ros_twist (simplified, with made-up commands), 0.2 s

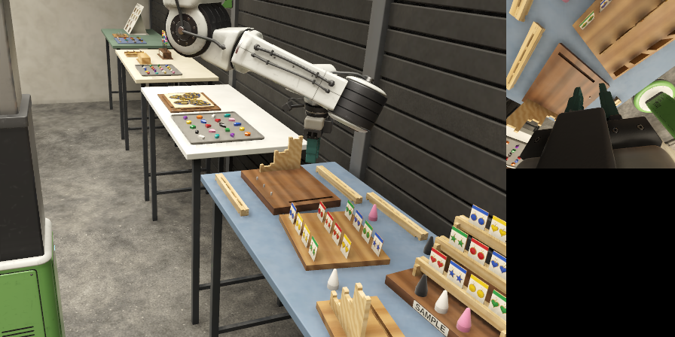R 695 100 181, 0 0 -100, -61 -79 0, 32. Base. Camera 50 -1043 671, 35 86 -38, 93 -36 5

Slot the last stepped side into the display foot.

twist: {linear: {x: -0.041, y: -0.239, z: 0.006}, angular: {x: 0.03, y: 0.03, z: -0.41}}
gripper: {position: 0.032}
cmd_vel: {linear: {x: 0.000, y: 0.000}, angular: {z: 0.00}}
